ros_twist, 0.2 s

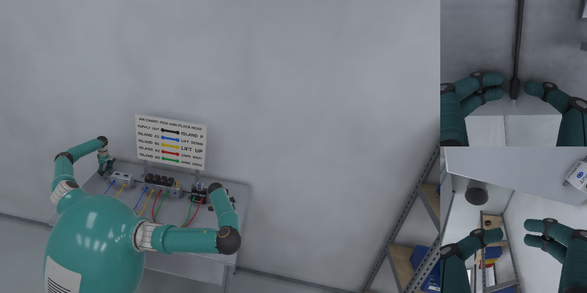R 426 -420 203, 47 -23 -85, 73 65 23, 26, tips 0 -22 129, 12 21 131, -12 21 131. L 545 527 3, -1 1 -100, -98 -19 0, 26, tips 0 22 129, 12 -21 130, -12 -21 130. Base. Camera -639 -791 1258, 78 35 -52, 45 -89 8

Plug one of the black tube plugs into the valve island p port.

right_twist: {linear: {x: 0.000, y: 0.000, z: 0.000}, angular: {x: 0.00, y: 0.00, z: 0.00}}
right_gripper: {position: 0.026}
right_thumb: {thumb_x: 0.000, thumb_y: 0.000, thumb_z: 0.000}
right_index: {index_x: 0.000, index_y: 0.000, index_z: 0.000}
right_middle: {middle_x: 0.000, middle_y: 0.000, middle_z: 0.000}
left_twist: {linear: {x: 0.000, y: 0.000, z: -0.007}, angular: {x: 0.00, y: 0.00, z: 0.00}}
left_gripper: {position: 0.026}
left_thumb: {thumb_x: 0.000, thumb_y: 0.000, thumb_z: 0.000}
left_index: {index_x: 0.000, index_y: 0.000, index_z: 0.000}
left_middle: {middle_x: 0.000, middle_y: 0.000, middle_z: 0.000}
cmd_vel: {linear: {x: 0.000, y: 0.000}, angular: {z: 0.00}}
